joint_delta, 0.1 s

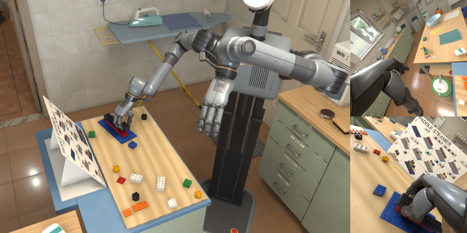R joints -58 40 17 123 27 -36 34, 248 -536 86, 0 3 -100, 87 -49 -1, 25, tips 17 24 123, 25 66 125, 6 66 125, -14 43 56. L joints 104 40 -62 75 -107 91 -124, 592 -45 538, 0 0 -100, -100 0 0, 96, tips 17 13 122, 29 -106 123, 6 -107 125, -18 -107 121. Torso joints 830. Camera 1415 114 1191, -75 -25 -62, -35 93 5

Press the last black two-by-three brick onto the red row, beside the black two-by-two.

R516511479472510522482485t504532488i499483495m500484494r500500500 L499501500502500499501500 T501
